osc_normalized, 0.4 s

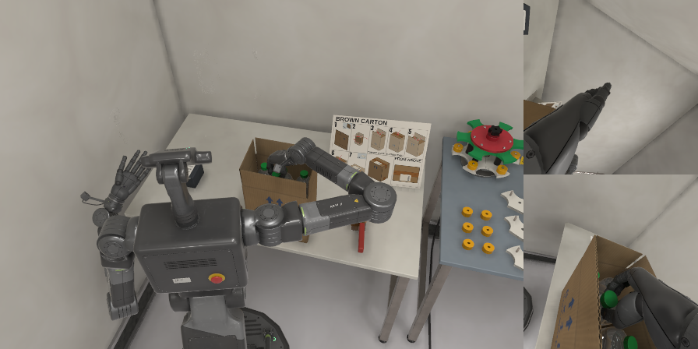R 364 -262 1068, 2 5 -100, 76 65 5, 18, tips 15 29 124, 24 64 126, 7 60 125, -10 43 56, -22 42 51. L 347 251 1219, 12 -48 87, -92 27 27, 28, tips 56 -104 74, 27 -141 101, 4 -154 102, -18 -145 97, -40 -123 85. Base. Camera -718 -244 2228, 69 3 -73, -4 -100 -7

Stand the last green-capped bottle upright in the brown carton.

[0.002, -0.005, -0.305, 0.006, 0.007, 0.008, 0.94, 0.000, 0.000, 0.000, 0.000, 0.000, 0.000, 0.000, 0.000, 0.000, 0.000, 0.000, 0.000, 0.000, 0.000, 0.000, 0.000, -0.002, 0.000, 0.000, 0.000, 0.000, 0.41, 0.000, 0.000, 0.000, 0.000, 0.000, 0.000, 0.000, 0.000, 0.000, 0.000, 0.000, 0.000, 0.000, 0.000, 0.000, 0.000, 0.000, 0.000]
